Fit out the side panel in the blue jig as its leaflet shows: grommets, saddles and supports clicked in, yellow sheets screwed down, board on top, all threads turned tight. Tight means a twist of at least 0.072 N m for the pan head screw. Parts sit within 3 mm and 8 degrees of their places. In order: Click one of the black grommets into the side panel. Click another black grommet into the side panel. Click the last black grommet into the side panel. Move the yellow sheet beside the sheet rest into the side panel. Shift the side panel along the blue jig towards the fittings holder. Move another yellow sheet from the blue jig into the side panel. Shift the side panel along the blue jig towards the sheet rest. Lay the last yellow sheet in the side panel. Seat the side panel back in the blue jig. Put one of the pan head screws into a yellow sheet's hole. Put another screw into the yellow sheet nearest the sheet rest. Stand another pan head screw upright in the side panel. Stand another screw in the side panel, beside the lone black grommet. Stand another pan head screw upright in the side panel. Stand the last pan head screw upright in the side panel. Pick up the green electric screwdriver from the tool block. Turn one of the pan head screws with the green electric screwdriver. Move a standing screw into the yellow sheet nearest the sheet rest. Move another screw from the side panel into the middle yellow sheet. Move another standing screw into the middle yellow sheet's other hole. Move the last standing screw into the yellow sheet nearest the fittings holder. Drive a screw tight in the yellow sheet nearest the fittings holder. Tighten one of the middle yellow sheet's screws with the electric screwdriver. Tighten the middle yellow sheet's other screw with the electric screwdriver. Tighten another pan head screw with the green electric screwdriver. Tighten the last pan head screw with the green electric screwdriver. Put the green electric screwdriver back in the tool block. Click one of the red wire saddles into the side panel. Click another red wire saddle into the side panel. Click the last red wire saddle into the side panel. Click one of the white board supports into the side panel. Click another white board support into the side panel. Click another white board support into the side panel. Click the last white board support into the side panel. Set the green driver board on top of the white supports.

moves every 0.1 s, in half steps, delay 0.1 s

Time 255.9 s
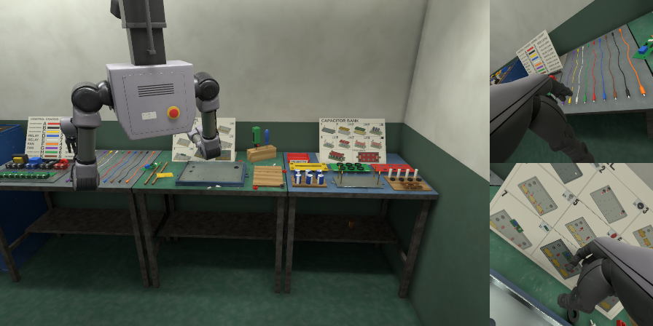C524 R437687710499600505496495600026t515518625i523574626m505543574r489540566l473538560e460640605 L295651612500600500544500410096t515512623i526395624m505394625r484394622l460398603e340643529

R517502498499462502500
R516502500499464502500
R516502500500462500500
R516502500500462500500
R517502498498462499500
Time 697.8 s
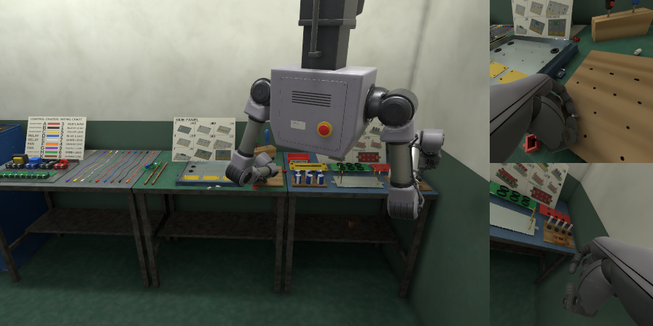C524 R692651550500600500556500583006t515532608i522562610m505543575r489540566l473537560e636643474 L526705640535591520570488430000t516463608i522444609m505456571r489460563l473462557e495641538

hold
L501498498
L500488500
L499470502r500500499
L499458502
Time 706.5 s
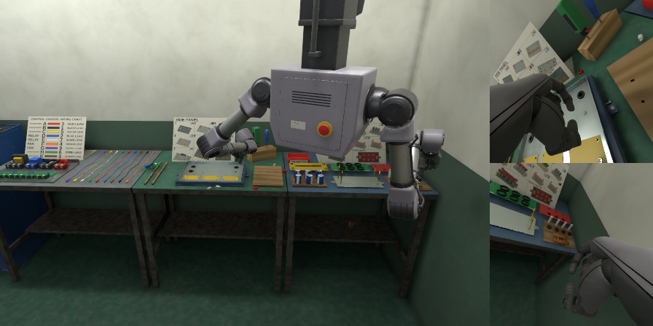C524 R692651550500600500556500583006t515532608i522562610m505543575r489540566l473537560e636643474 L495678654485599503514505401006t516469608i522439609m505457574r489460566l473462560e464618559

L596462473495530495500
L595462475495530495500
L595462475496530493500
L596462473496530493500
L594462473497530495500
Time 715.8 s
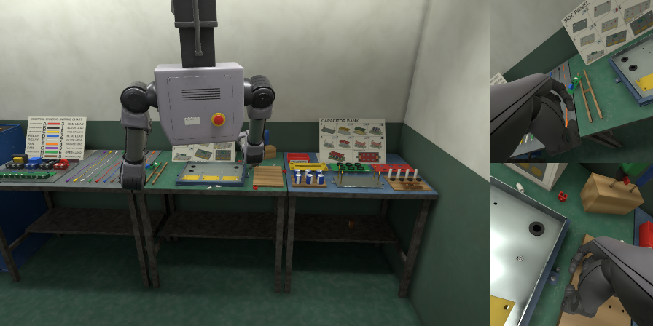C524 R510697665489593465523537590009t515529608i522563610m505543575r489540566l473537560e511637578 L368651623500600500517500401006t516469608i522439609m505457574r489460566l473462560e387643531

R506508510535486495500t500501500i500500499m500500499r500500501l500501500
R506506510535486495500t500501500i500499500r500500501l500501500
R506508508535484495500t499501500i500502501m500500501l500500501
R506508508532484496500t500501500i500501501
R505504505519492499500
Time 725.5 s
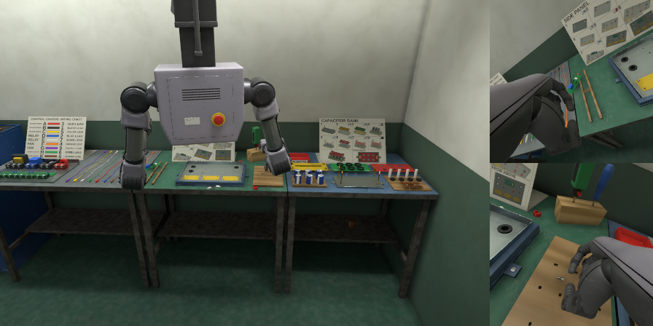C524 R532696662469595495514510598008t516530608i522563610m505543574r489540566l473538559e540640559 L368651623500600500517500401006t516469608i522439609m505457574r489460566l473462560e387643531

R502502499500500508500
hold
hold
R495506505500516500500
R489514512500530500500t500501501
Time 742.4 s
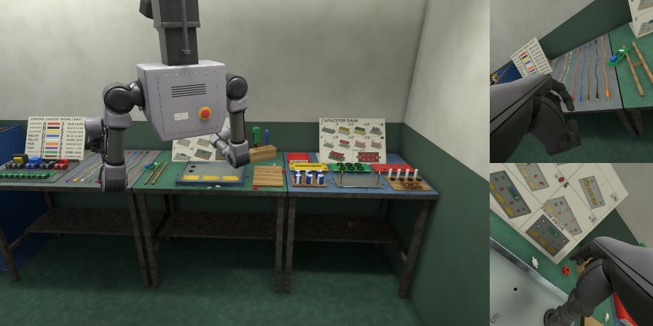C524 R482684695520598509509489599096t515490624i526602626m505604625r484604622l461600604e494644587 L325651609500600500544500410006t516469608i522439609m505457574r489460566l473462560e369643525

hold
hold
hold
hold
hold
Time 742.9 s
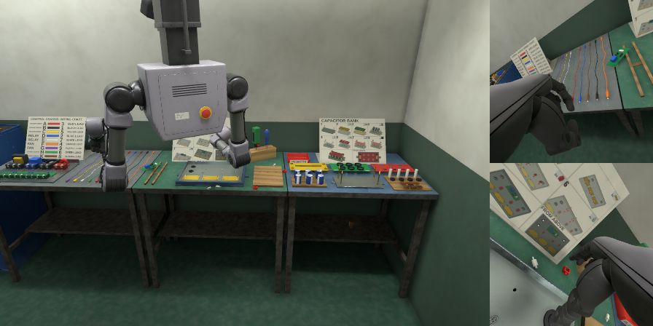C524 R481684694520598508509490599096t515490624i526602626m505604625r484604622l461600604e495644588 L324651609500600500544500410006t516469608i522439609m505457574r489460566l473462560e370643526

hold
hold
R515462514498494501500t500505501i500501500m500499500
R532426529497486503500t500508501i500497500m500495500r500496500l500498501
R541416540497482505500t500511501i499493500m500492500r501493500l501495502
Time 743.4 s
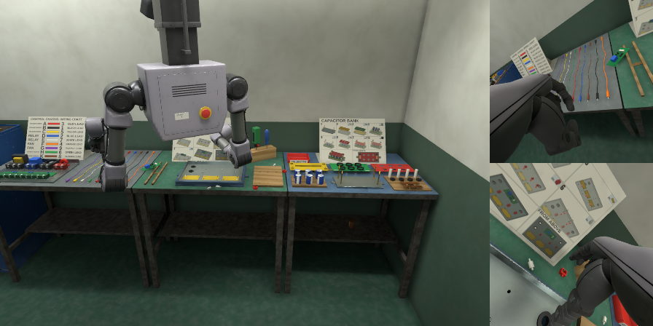C524 R483679696518598508506491599095t515493624i526602625m505603625r484604622l461600604e497644590 L324651608500600500544500410006t516469608i522439609m505457574r489460566l473462560e370643526

R545420541494480507500t500505500i499491500m500490500r501490500l502493503
R547424541494478507500t500504500i499491500m500495500r501490500l501494503
R549426544495478505500t500504500i500496500m500495500r500496500l501495502
R551428549494476507500t500501500i500501500m500499500r500496500l501496502
R553432551494474507500t500505500i500499500m500498500
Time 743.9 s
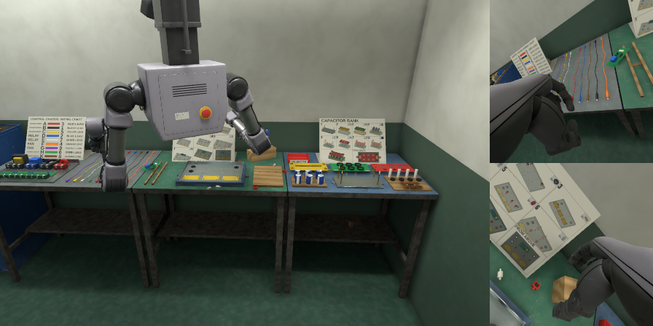C524 R496658708512599506486495599074t516503625i524591626m505592625r485592622l463591608e519634605 L324651608500600500544500410006t516469608i522439609m505457574r489460566l473462560e370643526

R557436552494474507500t499500500i500500499r500500499
R560440555494474509500t500501500i500501500r500499500
R563446558493472511500t500504500i500499500m500497500
R563458558496472509500t500499500m500499500r500499500
R551486549496478507500t500503500i500495500m500499500
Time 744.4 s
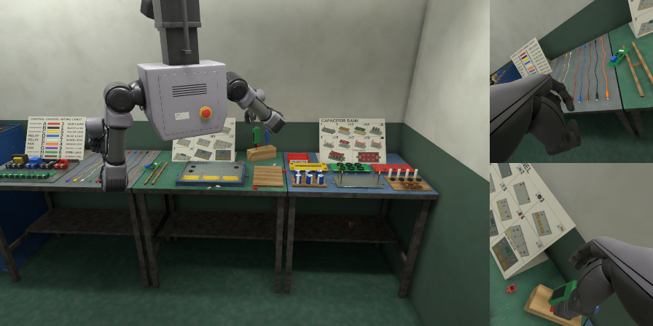C524 R512642723504600502461499592069t515506625i525591626m505590625r485589622l463590609e539612621 L325651609500600500544500410006t516469608i522439609m505457574r489460566l473462560e370643526

R536512534497482505500t500498500i500499500
R516516517
R505506505500498500500
R502500501500500500500
R500500500
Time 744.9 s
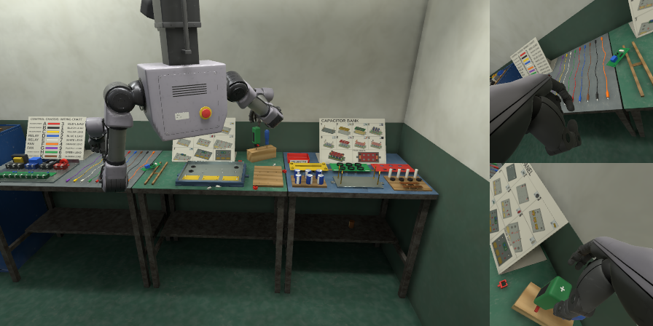C524 R518643729500600500451500587070t515505625i524589626m505590625r485589622l463590609e536607629 L324651608500600500544500410006t516469608i522439609m505457574r489460566l473462560e370643526

R500506500
R498530499
R501554498
R501566498
R500564500
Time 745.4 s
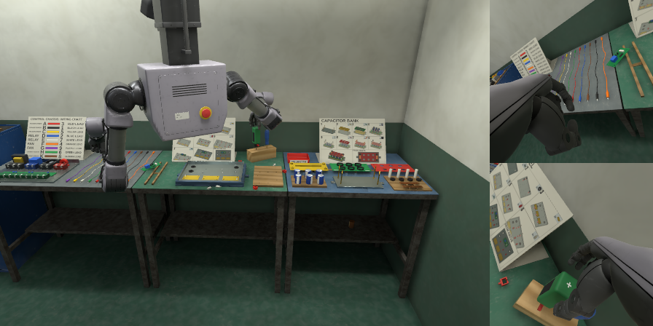C524 R519651729500600500451500587070t515504625i524589626m505590625r485589622l463590609e535609628 L324651608500600500544500410006t516469608i522439609m505457574r489460566l473462560e370643526

R500560500
R498554499
R500542500
R500532500
R500518500
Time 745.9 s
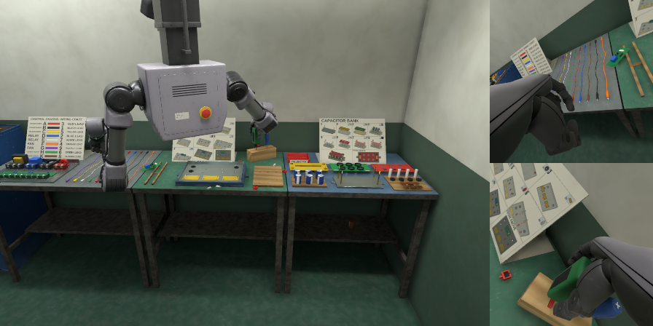C524 R519665729500600500451500587070t515504625i524589626m505590625r485589622l463590609e529614628 L324651608500600500544500410006t516469608i522439609m505457574r489460566l473462560e370643526

hold
hold
Ri500499500m500498500r500498500l501497500
Rt500504500i500496500m500495500r500495500l501494500
Rm500495500l501495500
Ri500496500m500495500r500495500l501495500
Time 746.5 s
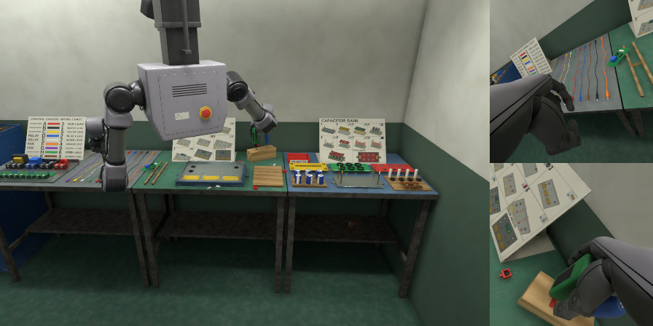C524 R518667729500600500451500587068t515505625i524588626m505588625r486587622l464586609e528614628 L324651609500600500544500410006t516469608i522439609m505457574r489460566l473462560e370643526

Rt500504500i500496500m500495500r500495500l501494500
Ri500495500m500495500r500495500l501494500
Rt500503500i500495500m500495500r500495500l501495500
Rt500504500i500495500m500495500r500495500l501494500
Rt500504500i500495500m500495500r500495500l501495500
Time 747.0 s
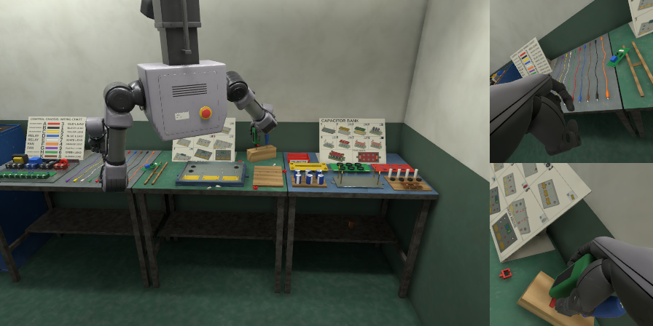C524 R519667729500600500451500587055t515511625i524581626m505580625r486579622l466577609e528614628 L324651609500600500544500410006t516469608i522439609m505457574r489460566l473462560e370643526

Rt500504500i500495500m500495500r500495500l501495500
Rt500504500i500495500m500495500r500495500l501495500
Rt500505500i499495500m500495500r500495500l501495500
Rt499505500i499495500m500495500r500495500l501495500
Rt499505500i499494500m500500499r500495500l501495500
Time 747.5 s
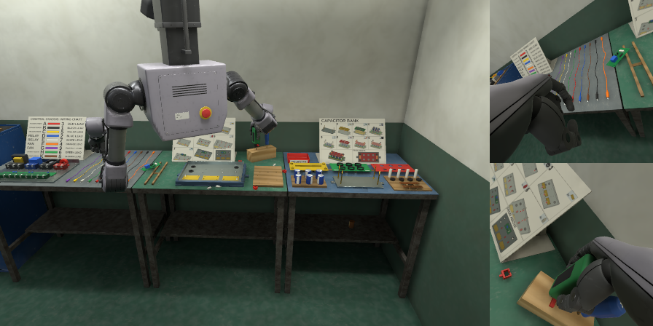C524 R518666729500600500451500587041t516517625i523573626m505573626r487571622l467569609e528614628 L324651609500600500544500410006t516469608i522439609m505457574r489460566l473462560e370643526

Rt500509498i500496499m500498499r500496500l500499500
Rt502527493i499488497m500493498r500497499
Rt503535489i499483495m500490497r500495499
Rt503533490
Rt503533490i498481495m500489497l500499500
Rt503534489r500494498
hold
Rt504536488i498480494m500489497
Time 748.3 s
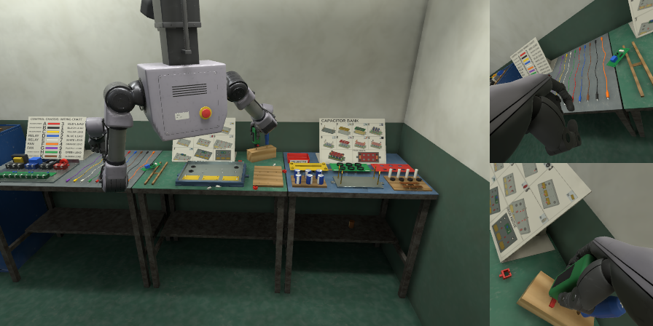C524 R518667729500600500451500587036t515520624i523571626m505571625r487569622l468565609e528614628 L324651609500600500544500410006t516469608i522439609m505457574r489460566l473462560e370643526

hold
Rt504537487m500488497
Rt504538486i498479493m500488496
Rt504539486
Rt504540485i498478493m500487496
hold
R498500499t505541484i498477493
Rt505542483i498477492
hold
Rt505543482i498476492m500486495
Rt505544482i498475492r500494498
R500492500t505545481i498474491m500485495
R500480500
R500462500
R501450502
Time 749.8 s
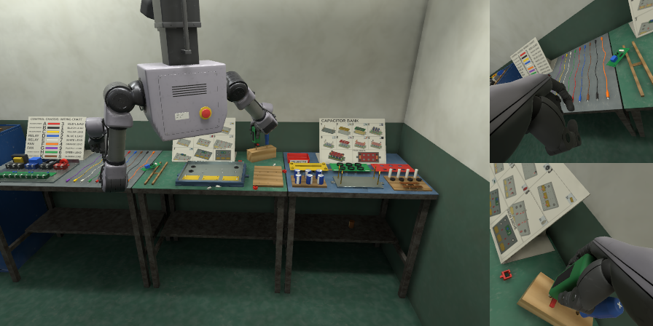C524 R518664729500600500451500587036t515520624i523571626m505571626r487569621l468565609e529614628 L324651608500600500544500410006t516469608i522439609m505457574r489460566l473462560e370643526

R501440502
R500434500
R500428500
R502424501
R501438502
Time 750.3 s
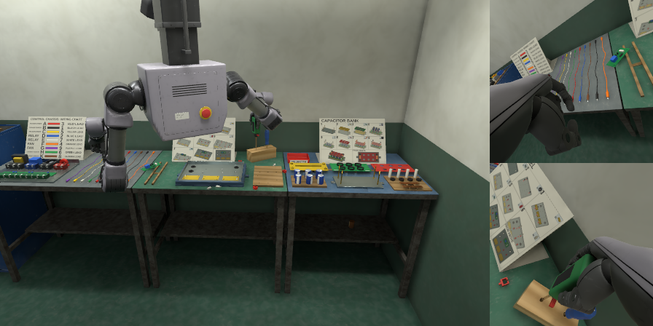C524 R518647728500600500451500587036t515520624i523571626m505571626r487569621l468565609e535609628 L324651608500600500544500410006t516469608i522439609m505457574r489460566l473462560e370643526

R499468502
hold
hold
R502498501
B499503499
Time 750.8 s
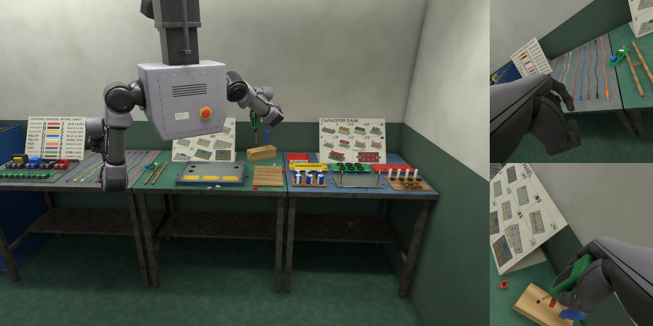C524 R518641729500600500451500587035t515520624i523571626m505571626r487569621l468565609e537606629 L324651608500600500544500410006t516469608i522439609m505457574r489460566l473462560e370643526

B498510496
B495519492
B493530487
B491539483
B489546481
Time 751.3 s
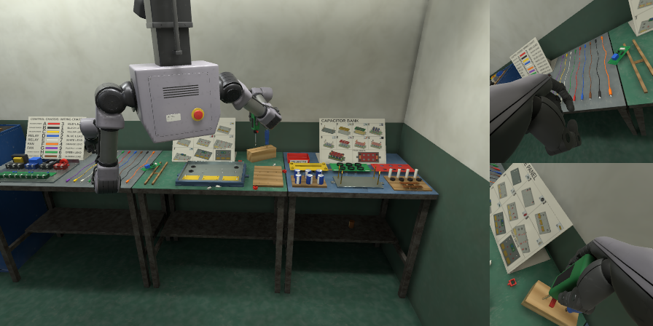C524 R516641720500600500454500589035t515520624i523571626m505571626r487569621l468565609e533606621 L319651606500600500541500409006t516469608i522439609m505457574r489460566l473462560e363643523

B488553478
B487559475
B486563474
B486564473
B486564473
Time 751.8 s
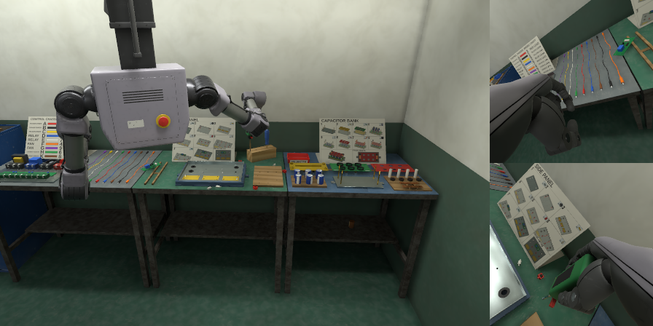C524 R507641693500600500462500592035t515520624i523571626m505571626r487569621l468565609e515606594 L299651597500600500533500406006t516469608i522439609m505457574r489460566l473462560e338643511

B486563473
B487559475
B488554477
B489550479
B490542482
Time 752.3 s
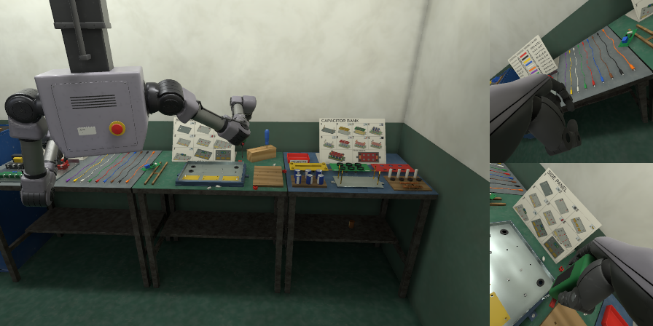C524 R495641666500600500471500596035t515520624i523571626m505571626r487569621l468565609e493606566 L279651590500600500524500403006t516469608i522439609m505457574r489460566l473462560e308643501

B492533486
B495523490
Rt506545481 B497513494
R501496502
hold
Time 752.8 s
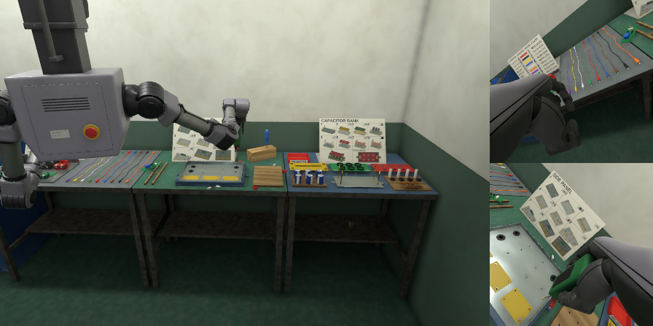C524 R488641654500600500475500597035t515520624i523571626m505571626r487569621l468565609e481606553 L270651588500600500519500402006t516469608i522439609m505457574r489460566l473462560e293643497

hold
hold
hold
hold
hold
R498520524500516500500
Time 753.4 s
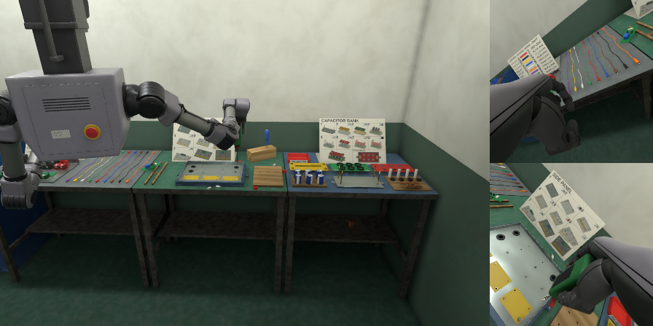C524 R489641654500600500475500597035t516520624i523571626m505571625r487569621l468565609e481606553 L270651588500600500520500402006t516469608i522439609m505457574r489460566l473462560e293643497

R494544548500530500500
R487552559500536500500
R492550556501534498500
R496548540501526498500
R495544526501516498500
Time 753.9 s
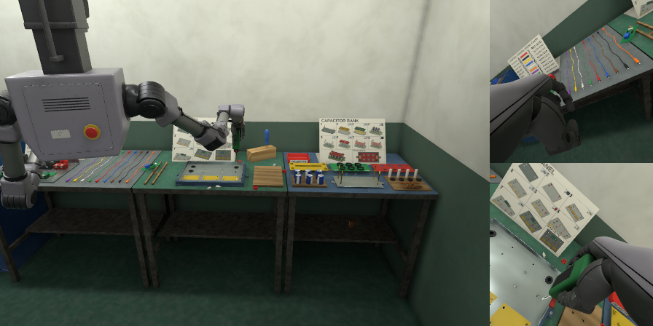C524 R487652665499600500499500600035t516520624i523571626m505571625r487569621l468565609e466611564 L270651588500600500520500402006t516469608i522439609m505457574r489460566l473462560e293643497

R497526512
R499508504
hold
hold
hold
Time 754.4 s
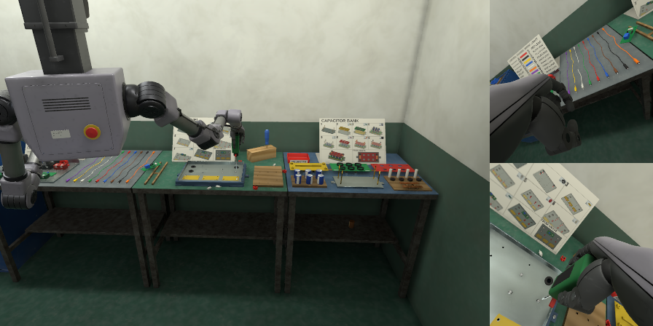C524 R487658669500600500506500600035t516520624i523571626m505571625r487569621l468565609e461612568 L271651588500600500520500402006t516469608i522439609m505457574r489460566l473462560e293643497

hold
R501496502
hold
hold
R501498502500502500500
hold
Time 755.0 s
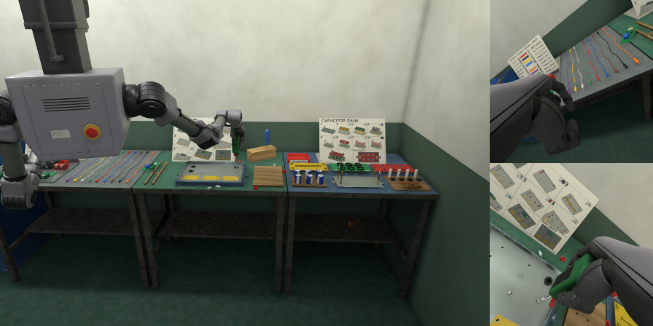C524 R487658669500600500506500600035t516520624i523571626m505571625r487569621l468565609e461612568 L270651588500600500520500402006t516469608i522439609m505457574r489460566l473462560e293643497

hold
R495500497
R492504492
R494506492
R499504498
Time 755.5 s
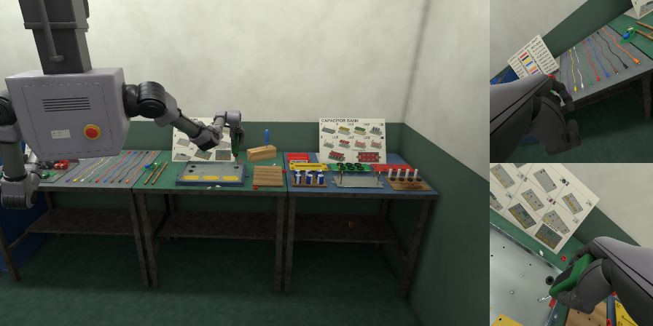C524 R486659668500600500507500600035t516520624i523571626m505571625r487569621l468565609e461613567 L270651588500600500520500402006t516469608i522439609m505457574r489460566l473462560e293643497

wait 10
R500496500
hold
hold
R501496502
hold
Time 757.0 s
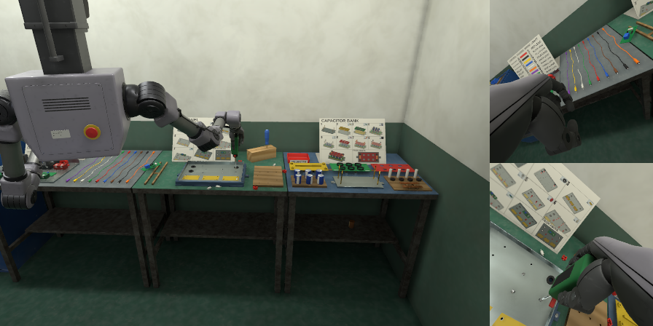C524 R486659668500600500507500600035t516520624i523571626m505571625r487569621l468565609e461614566 L270651588500600500520500402006t516469608i522439609m505457574r489460566l473462560e293643497

hold
hold
hold
R500498500
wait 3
R502500501
R500502500
R500502500
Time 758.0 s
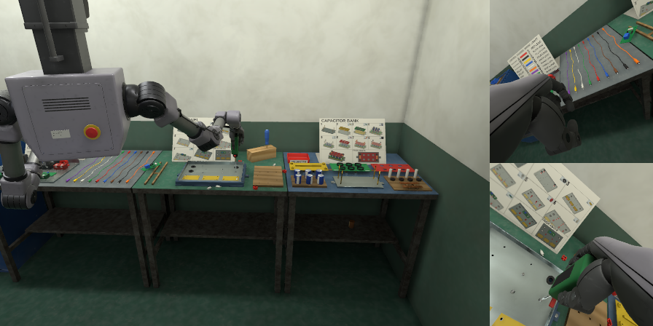C524 R486659668500600500507500600035t516520624i523571626m505571625r487569621l468565609e461613567 L270651588500600500520500402006t516469608i522439609m505457574r489460566l473462560e293643497

R499502502
hold
R499500502
R500502500
R500502500
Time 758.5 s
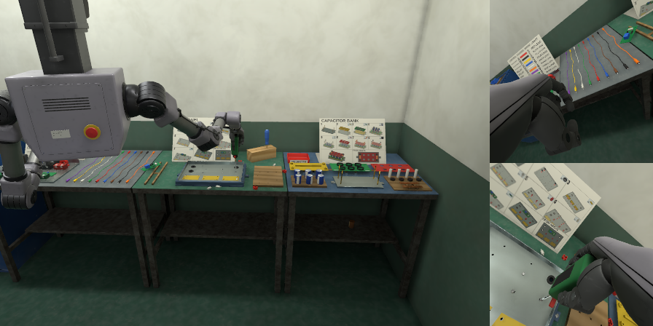C524 R486661668500600500507500600035t516520624i523571626m505571625r487569621l468565609e460614567 L270651588500600500520500402006t516469608i522439609m505457574r489460566l473462560e293643497

R502502501
R501500502
R499500502
R500502500
R500502500
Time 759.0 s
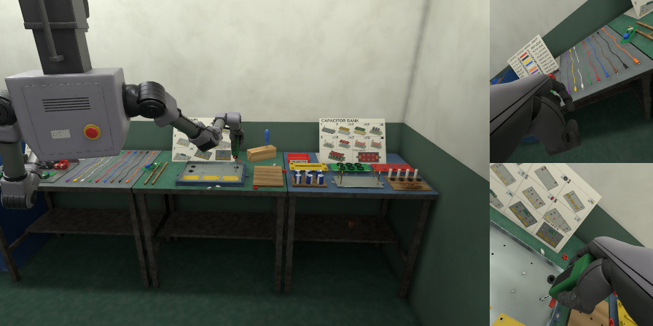C524 R486661668500600500507500600035t516520624i523571626m505571625r487569621l468565609e460614567 L270651588500600500520500402006t516469608i522439609m505457574r489460566l473462560e293643497

R500504500
hold
R500498500
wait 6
R500500500
hold
hold
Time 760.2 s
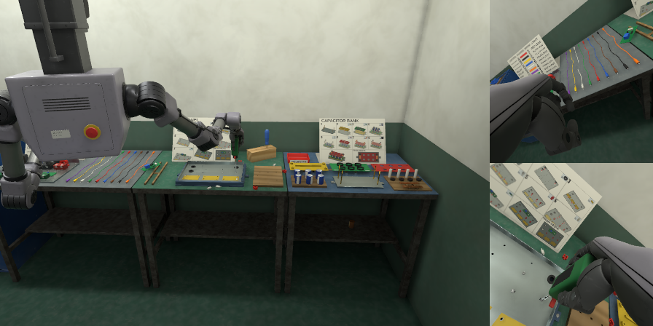C524 R486662668500600500507500600035t516520624i523571626m505571625r487569621l468565609e460614567 L271651588500600500520500402006t516469608i522439609m505457574r489460566l473462560e293643497

hold
R500502500
hold
R500500500
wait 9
R500496500
hold
R500494500
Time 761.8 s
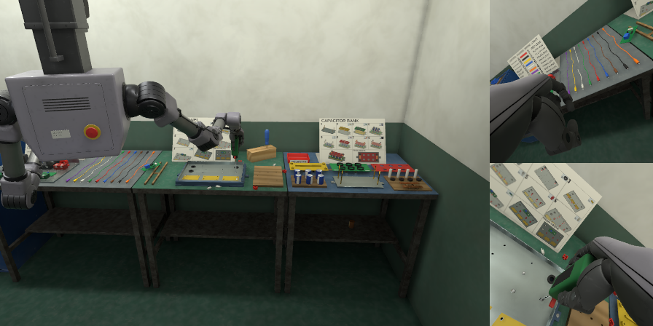C524 R486661668500600499507501600035t516520624i523571626m505571625r487569621l468565609e460614567 L270651588500600500520500402006t516469608i522439609m505457574r489460566l473462560e293643497

R502492501
R501492502
hold
hold
hold
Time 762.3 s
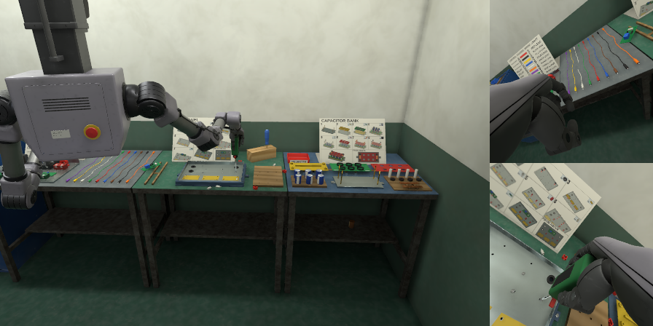C524 R486661668500600500507500600035t516520624i523571626m505571625r487569621l468565609e460614567 L270651588500600500520500402006t516469608i522439609m505457574r489460566l473462560e293643497

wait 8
R500498500
hold
hold
hold
hold
hold
hold
hold
R504496501499500502500
R508496502499500504500
R512498503498500506500
R512498503498500506500
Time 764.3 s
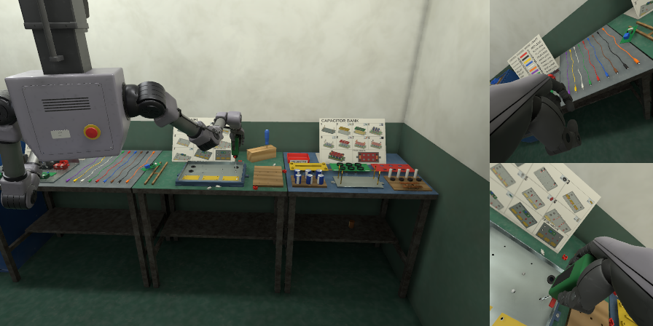C524 R486661668499600499507501600035t516520624i523571626m505571625r487569621l468565609e461613567 L270651588500600500520500402006t516469608i522439609m505457574r489460566l473462560e293643497

R510496501501500504500
hold
hold
hold
hold
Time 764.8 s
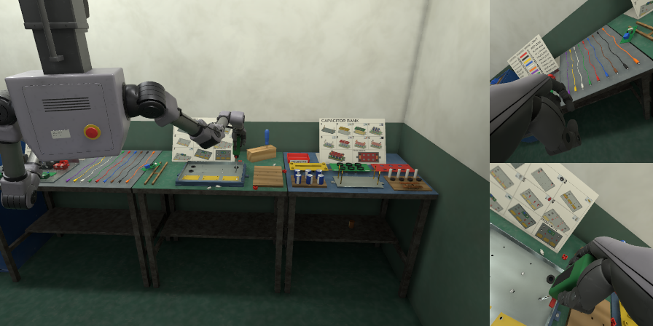C524 R488661668495600499507501600035t516520624i523571626m505571625r487569621l468565609e462611568 L270651588500600500520500402006t516469608i522439609m505457574r489460566l473462560e293643497

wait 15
R500498500
R500500500
R500502500
hold
R499500502
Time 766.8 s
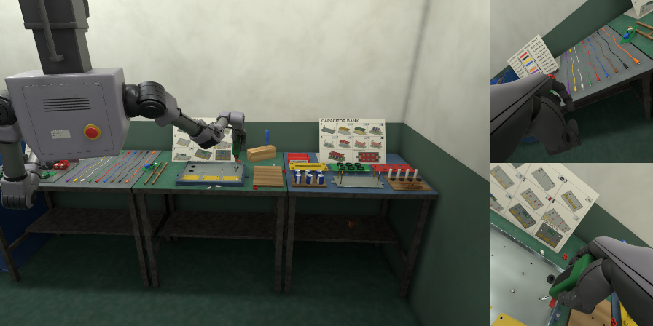C524 R488661668495600499507501600035t516520624i523571626m505571625r487569621l468565609e462611568 L270651588500600500520500402006t516469608i522439609m505457574r489460566l473462560e293643497

R502502501
R502502501
R500502500
hold
R500502500
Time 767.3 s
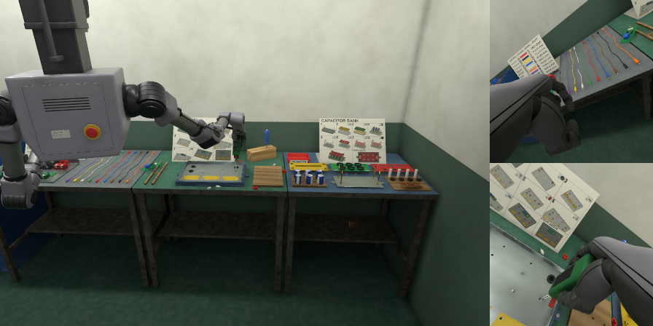C524 R488662668495600499507501600035t516520624i523571626m505571625r487569621l468565609e461611568 L271651588500600500520500402006t516469608i522439609m505457574r489460566l473462560e293643497

hold
hold
R500498500
hold
hold
hold
hold
hold
R500500500
R500502500
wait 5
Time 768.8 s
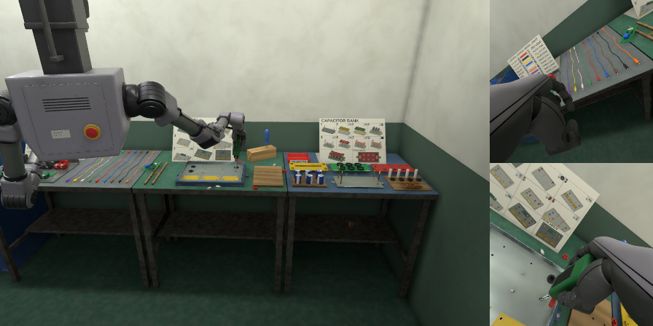C524 R488662668495600499507501600035t516520624i523571626m505571625r487569621l468565609e461611568 L271651588500600500520500402006t516469608i522439609m505457574r489460566l473462560e293643497

hold
R500502500
hold
hold
hold
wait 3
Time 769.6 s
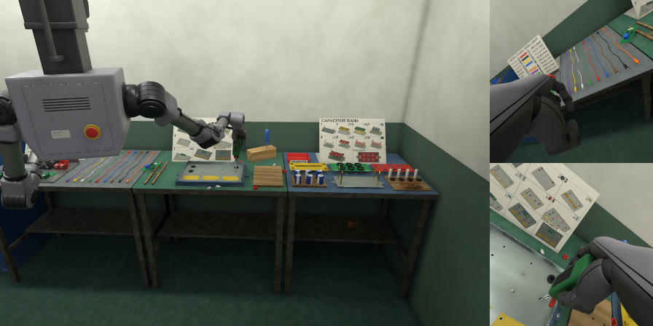C524 R488662668495600499507501600035t516520624i523571626m505571625r487569621l468565609e461611568 L271651588500600500520500402006t516469608i522439609m505457574r489460566l473462560e293643497

hold
hold
hold
R500500500
hold
hold
R500502500
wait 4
R500500500
hold
hold
R500502500
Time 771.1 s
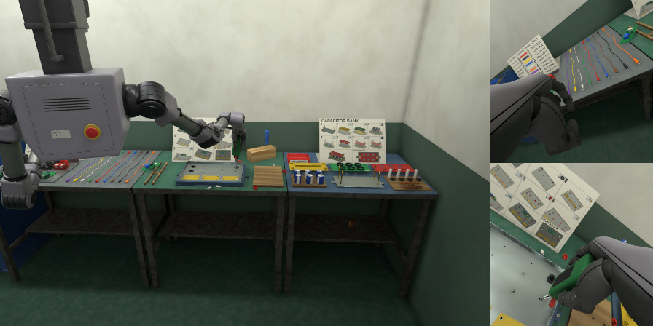C524 R488662668495600499507501600035t516520624i523571626m505571625r487569621l468565609e461611568 L271651588500600500520500402006t516469608i522439609m505457574r489460566l473462560e293643497

hold
hold
hold
hold
hold
R500500500
hold
hold
R500502500
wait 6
R500500500
hold
hold
R500502500
hold
hold
hold
hold
hold
R500500500
hold
hold
R500502500
hold
hold
hold
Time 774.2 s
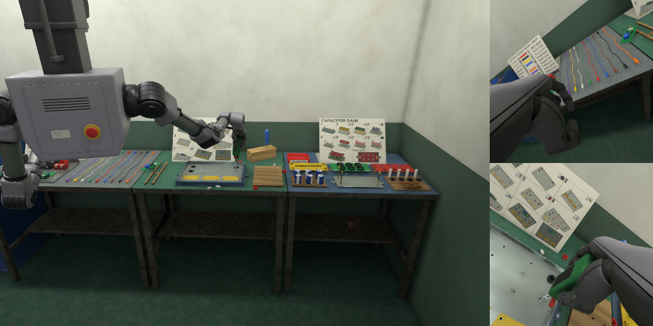C524 R488662668495600499507501600035t516520624i523571626m505571625r487569621l468565609e461611568 L271651588500600500520500402006t516469608i522439609m505457574r489460566l473462560e293643497

hold
hold
R500500500
hold
hold
R500502500
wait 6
R500500500
hold
hold
R500502500
hold
hold
hold
hold
R500500500500504500500
R500500500500508500500
R500500500500512500500
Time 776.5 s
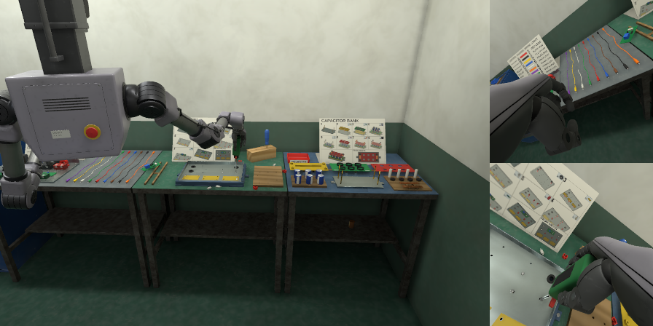C524 R488662668495600499508501600035t516520624i523571626m505571625r487569621l468565609e461611568 L271651588500600500520500402006t516469608i522439609m505457574r489460566l473462560e293643497

R500500500500514500500
R498500499501514498500
R498500501501514498500
R499500502500514500500
R499500502500514500500
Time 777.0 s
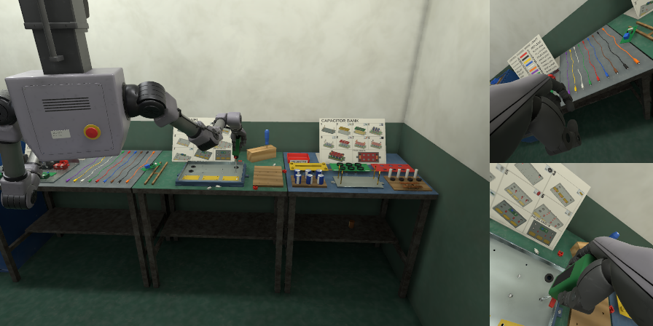C524 R488662668496600500520501598035t516520624i523571626m505571625r487569621l468565609e460613567 L270651588500600500520500402006t516469608i522439609m505457574r489460566l473462560e293643497

R502500501500512500500
R502500501500512500500
R502500501500514500500
R501500498502514501500
R499500498502514499500
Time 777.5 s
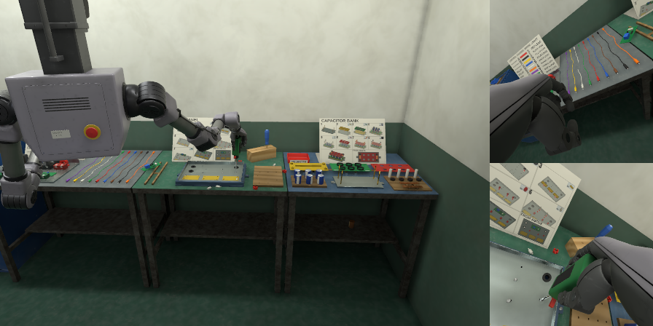C524 R488662668495600500533502594035t516520624i523571626m505571625r487569621l468565609e458614568 L271651588500600500520500402006t516469608i522439609m505457574r489460566l473462560e293643497

R498500499501514498500
R499500502500514500500
R499500502500512500500
R502500499500512500500
R500500500500514500500
